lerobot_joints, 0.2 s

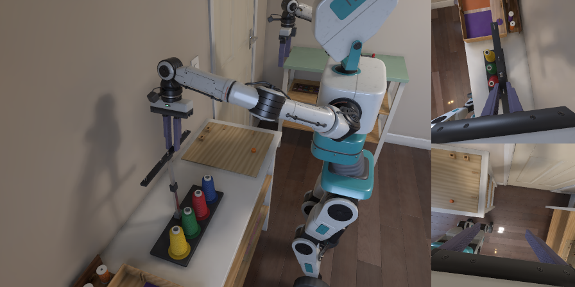R joints 137 68 -105 106 -65 112 -140, 367 -358 348, 0 0 -100, 0 -100 0, 128. L joints 126 40 -126 50 -73 100 93, 552 472 335, 0 18 -98, 100 2 0, 19. Torso joints 387. Base. Camera 88 1150 947, 33 -73 -60, -92 -39 -3
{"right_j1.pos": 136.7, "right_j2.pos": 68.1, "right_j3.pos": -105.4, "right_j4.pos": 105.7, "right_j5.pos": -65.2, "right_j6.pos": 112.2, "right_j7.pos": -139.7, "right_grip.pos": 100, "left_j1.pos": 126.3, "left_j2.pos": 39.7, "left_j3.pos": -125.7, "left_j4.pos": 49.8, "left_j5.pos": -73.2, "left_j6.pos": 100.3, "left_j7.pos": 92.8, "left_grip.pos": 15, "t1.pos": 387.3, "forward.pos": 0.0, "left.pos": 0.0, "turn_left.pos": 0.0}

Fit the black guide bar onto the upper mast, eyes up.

{"right_j1.pos": 136.7, "right_j2.pos": 68.1, "right_j3.pos": -105.4, "right_j4.pos": 105.7, "right_j5.pos": -65.2, "right_j6.pos": 112.2, "right_j7.pos": -139.8, "right_grip.pos": 100, "left_j1.pos": 126.1, "left_j2.pos": 39.8, "left_j3.pos": -125.7, "left_j4.pos": 49.9, "left_j5.pos": -73.2, "left_j6.pos": 100.1, "left_j7.pos": 93.4, "left_grip.pos": 0, "t1.pos": 387.3, "forward.pos": -0.2, "left.pos": 0.0, "turn_left.pos": 0.0}
